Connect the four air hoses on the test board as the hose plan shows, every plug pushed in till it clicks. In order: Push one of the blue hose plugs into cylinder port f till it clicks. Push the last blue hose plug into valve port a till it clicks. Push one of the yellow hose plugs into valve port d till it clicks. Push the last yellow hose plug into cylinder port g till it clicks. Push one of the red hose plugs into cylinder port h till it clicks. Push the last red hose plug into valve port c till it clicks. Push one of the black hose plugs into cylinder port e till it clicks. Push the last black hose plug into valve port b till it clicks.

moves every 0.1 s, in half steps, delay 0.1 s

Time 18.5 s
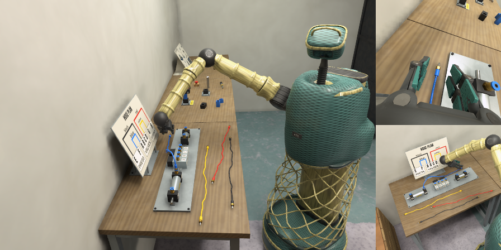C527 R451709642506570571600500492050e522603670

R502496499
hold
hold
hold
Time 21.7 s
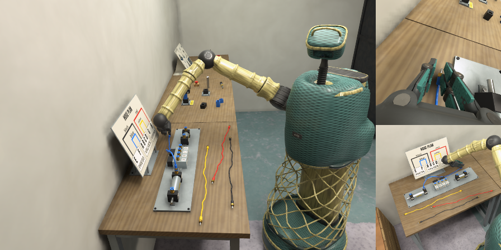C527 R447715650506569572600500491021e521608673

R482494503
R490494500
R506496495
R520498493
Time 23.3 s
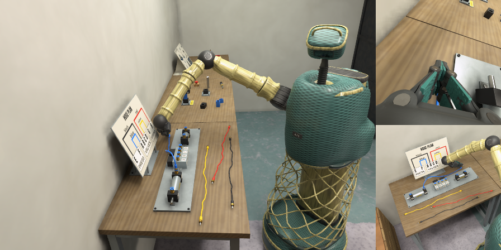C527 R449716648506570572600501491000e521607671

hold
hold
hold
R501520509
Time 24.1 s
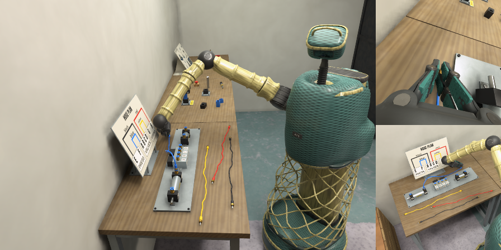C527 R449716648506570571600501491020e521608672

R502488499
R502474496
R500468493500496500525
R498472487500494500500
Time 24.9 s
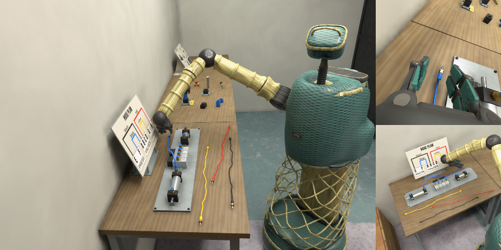C527 R448709645503570572600500496051e522604671

hold
hold
hold
hold
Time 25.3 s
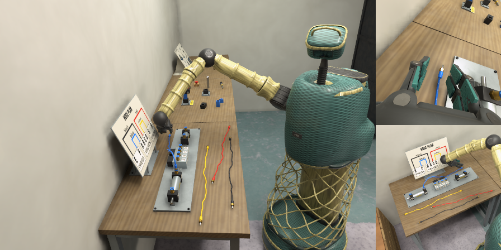C527 R448709645502569572600500496051e522604671

hold
hold
hold
hold
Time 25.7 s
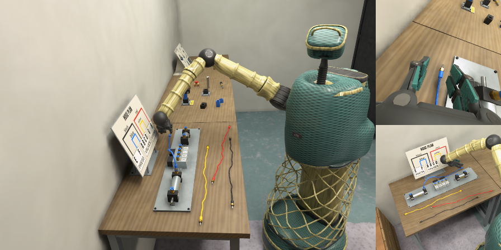C527 R448709645502569572600500496051e522604671

hold
hold
hold
hold
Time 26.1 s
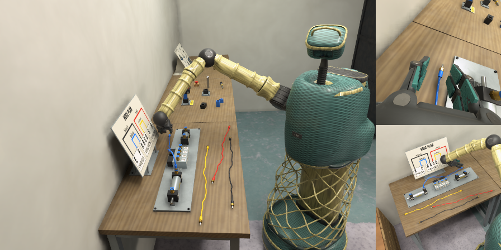C527 R448709645502569572600500496051e522604671

hold
hold
hold
hold
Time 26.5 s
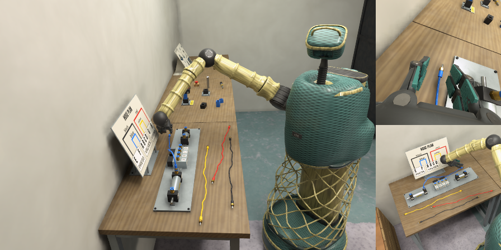C527 R448709645502569572600500496051e522604671

hold
hold
hold
hold
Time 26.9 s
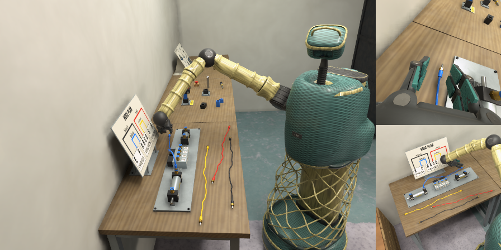C527 R448709645502569572600500496051e522604671

hold
hold
hold
R506504505500500500470
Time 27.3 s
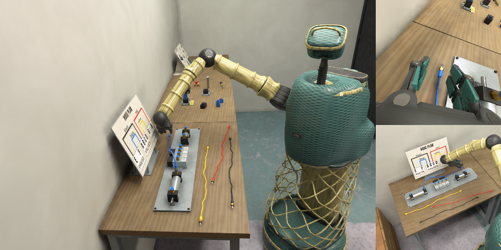C527 R448709645502569572600500496051e522604671

R512510513499502498500
R516518523
R518526524500504500500
R514530519e496516515
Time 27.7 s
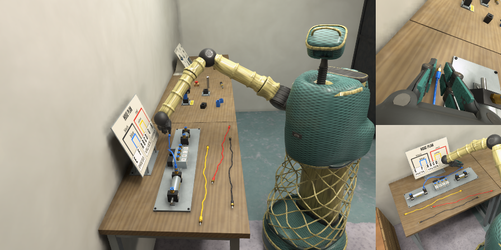C527 R450711648503570572600500496021e523604673

R505526511
R502518506
R501510502
R502504499
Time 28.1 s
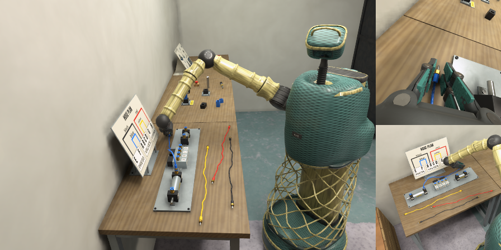C527 R452717651504570572600500494021e522607675

hold
R500500500500500500479
hold
R502498499
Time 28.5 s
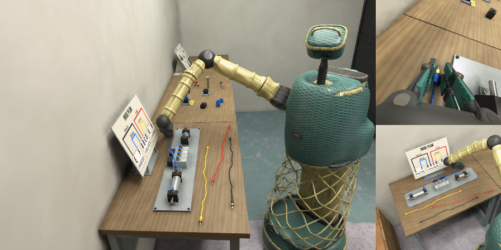C527 R452718651504570572600500494020e522607675

hold
hold
hold
R502490499
R502476499
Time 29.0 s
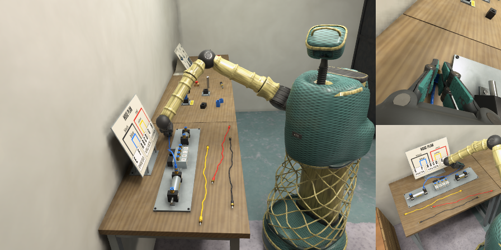C527 R452718651504570572600500494011e522607675

R502454496497502500500e513484515
R501434492491504501500e521478526
R502416482482508503500e531472537
R503402473475514503500e535472542
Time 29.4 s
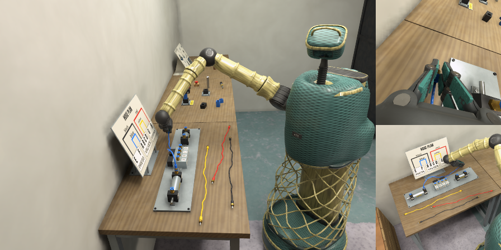C527 R452709650505572570600500493011e525603678

R506396464469520505500e534476544
R509398454466524507500e530480542
R512410445468532511500e527482530
R516424437473538514500e522482516
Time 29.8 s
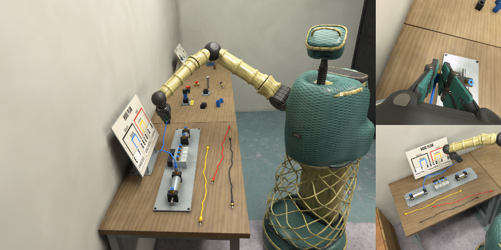C527 R453688643510585551598501479011e533598688

R522438428476546518500
R525446425477550519500
R528448423478552518500
R528448423480552520500e522474504
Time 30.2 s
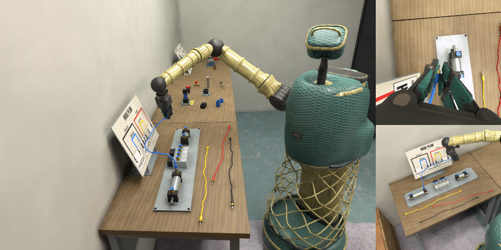C527 R457672626511595528583507444011e539591689

R528450423480554520500e523476505
R527450424477552519500e527472503
R526452422478552521500e529466499
R526456420481552521500e531462492
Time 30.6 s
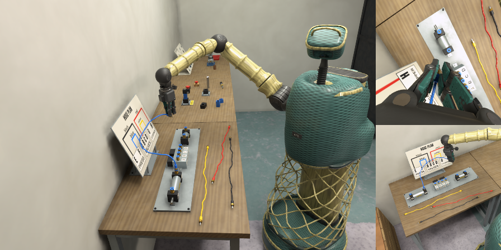C527 R462663612505599512558507419011e543587690

R525470415482552523500e531456478
R525490411487550527500e530450459
R522512403492548530500e528442433
R521532396496546532500e529436400
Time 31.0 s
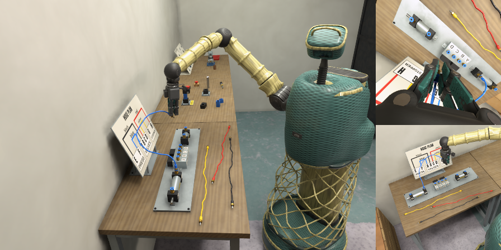C527 R467656594490599501522503402011e549577684

R521546392497546534500e524442379
R520552397500544537500e498472391
R519564410502536538500e490486394
R516578427502526538500e505478373
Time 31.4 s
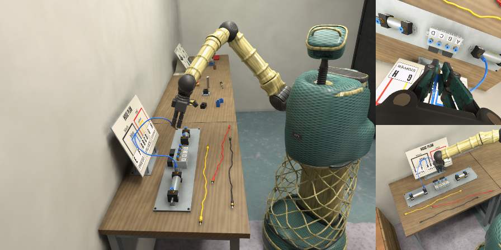C527 R472664571466594508486503401011e552566661

R516586447505516538500e521474362
R516586464507506537500e525482364
R510578483508502531500e522494383
R501564494506500523500e514502406
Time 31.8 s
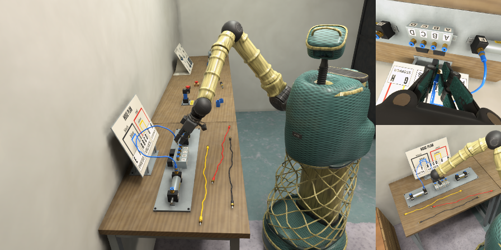C527 R475681559443581517472500404011e555562633

R497542500505498514500e506504439
R497524500504498509500e502504464
hold
hold
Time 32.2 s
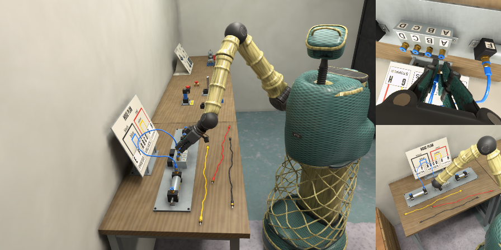C527 R474691558434572519472501404011e557563619

hold
R501500502
hold
R500500500
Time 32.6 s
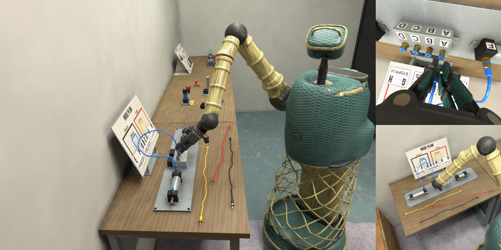C527 R474691559433572520472501404011e557563619

R500502500
R498502501
hold
hold
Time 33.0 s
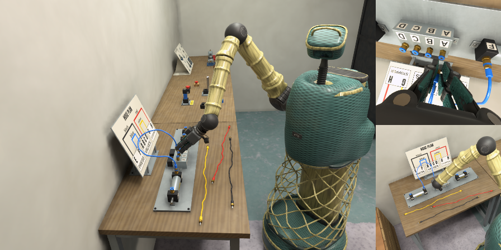C527 R474692559433572520472501404011e557563618

hold
hold
hold
R502504499
R502510496
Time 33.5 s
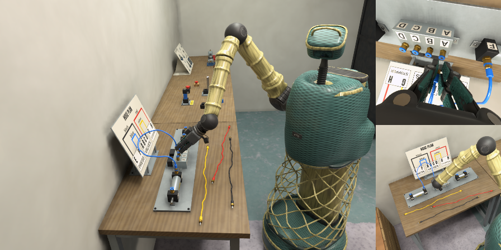C527 R474692559433572520472501404011e557563619

R502518496500500503500
R502520496
R502520496
R502518499
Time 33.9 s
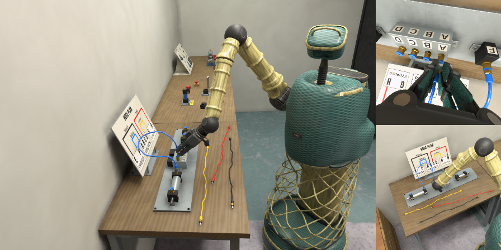C527 R474696558433571520472500404011e556564615

R500518500499500498500
R502520499
R502524499498500497500
R502530499498500494500e480516502
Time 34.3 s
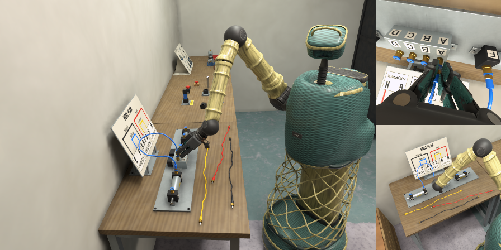C527 R474699558432571519472500404011e555566613

R502530499e477516506
R500540500499500491500
R500542500497500490500
R500542500
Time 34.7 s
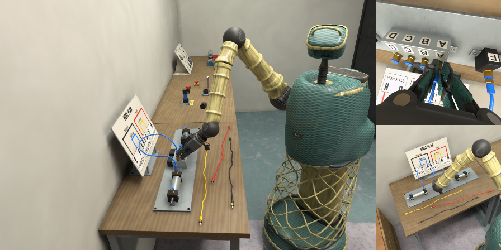C527 R474701558432571519472499404011e553567612

R500544500498500487500
hold
hold
R501542502
hold
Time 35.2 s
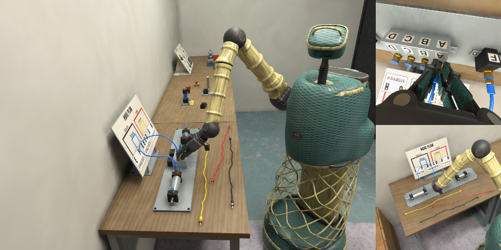C527 R474701558432570520471499404011e553568611

hold
hold
R501530502497498490500
R501518502500498493500
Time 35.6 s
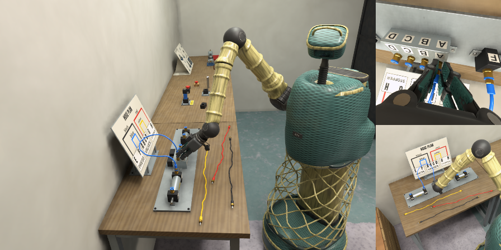C527 R474701558432570519472499404011e553567611

R501506502501500494500
R500496500500500497500
R500494500
R500494500500500500500
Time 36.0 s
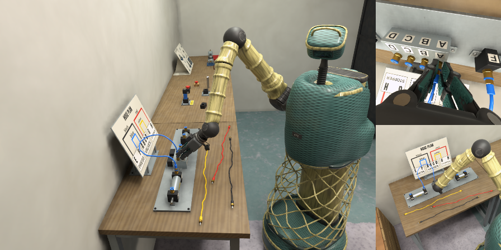C527 R474701558432571520472500404011e554567612

hold
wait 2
R503496500
R503498500501500502516
hold
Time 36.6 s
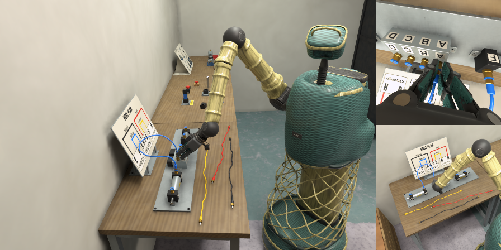C527 R474701558433572519472500404011e554567612

hold
R500502500500500500500
R502502499
R508496497
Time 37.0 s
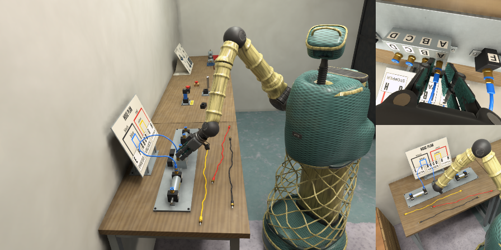C527 R475701558433571519472500404028e554567612

R521490495e508494504
R540480491
R556474489
R568472488
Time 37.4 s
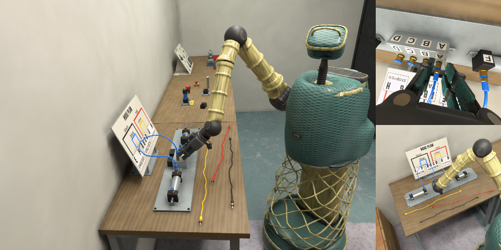C527 R479699557433571519472500404028e556565613

R568472488e538472502
R551480493e528480505
R532488497e517488503
R516496498
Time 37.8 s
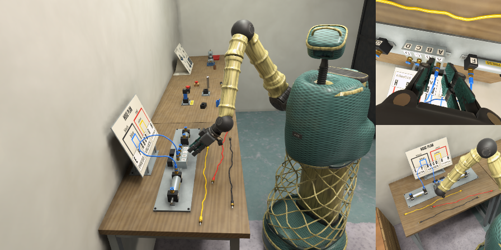C527 R492693555432571519472500404028e565559613

R504498499
R500500500
hold
B500500498
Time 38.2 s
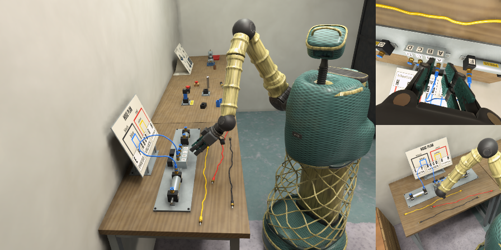C527 R494692555433571519472500404028e566558613

B495500489
B485500473
R502496506 B476501456
R504494509 B470502442
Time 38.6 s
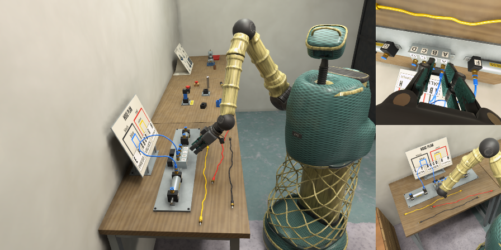C527 R494693561434572522469500405028e569558618

B468502439
B469502444
B475501455
B483501471
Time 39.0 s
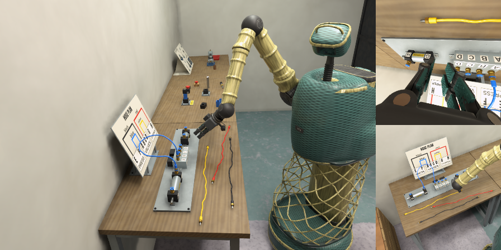C527 R502692601438571533453500412028e585558643

R498502494
R497504492
hold
hold
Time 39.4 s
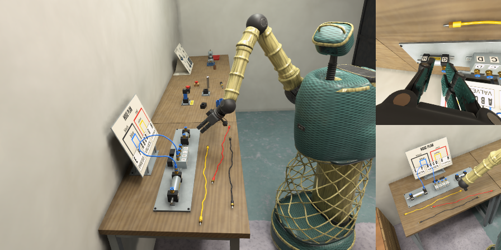C527 R506692611440571536449500414028e591558649

hold
hold
hold
hold
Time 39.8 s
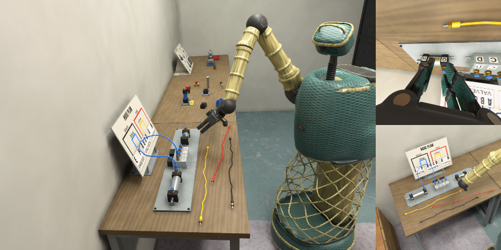C527 R506692611440571536449500414028e591558649

hold
R500500497502496496500
R500502493505490489500
R501504487510482480500
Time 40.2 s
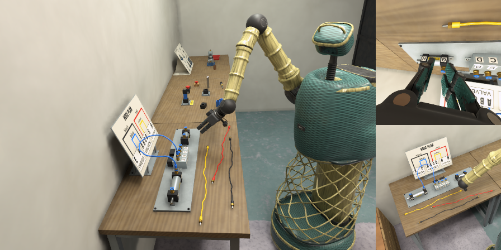C527 R506692611440572536450501414028e590558649

R503508483515474472500
R504508478517468466500e468520541
R502510476518464460500e459528546
R502512476520462459500e455534540
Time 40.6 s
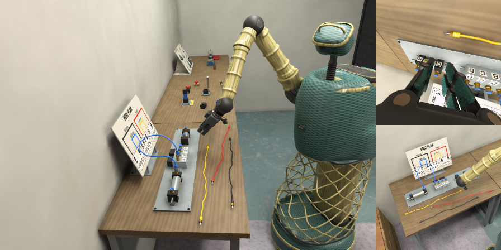C527 R507694607449579533468518407028e586561655

R504510475521460458500e453538531
R504510475521460458500e454540521
R504510475520462459500e452542512
R502510476520462459500e452542502
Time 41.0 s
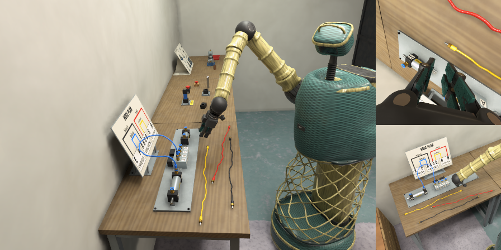C527 R508696602466588534504537407028e576569662

R502510476520462459500e454544491
R504510475521460458500e456544483
R504510475521460458500e458544476
R502510476520462459500e462544471
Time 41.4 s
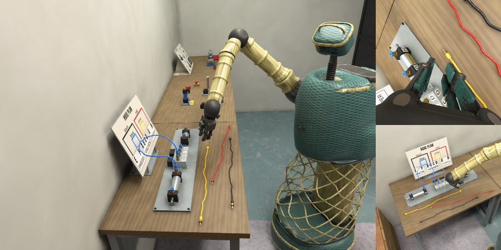C527 R508698596486590541547542423028e564580659

R503510480521462460500e464544467
R503512488521462460500
R504514495520462459500
R504516505520462459500
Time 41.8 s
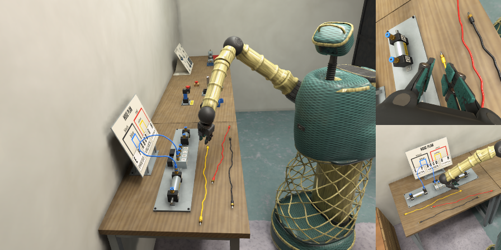C527 R509701593500585552578533446028e557589652

R504516512521462460500e474540477
R503518518519464462500
R504522522519466464523
R504524522516472471500
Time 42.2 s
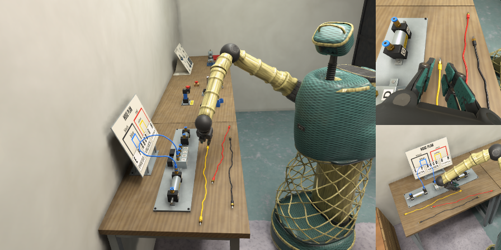C527 R509704595508577563594515471028e553596649

R505524521512480479500
R503518518506490488500
R502514513502496496500
R500508507e496508508
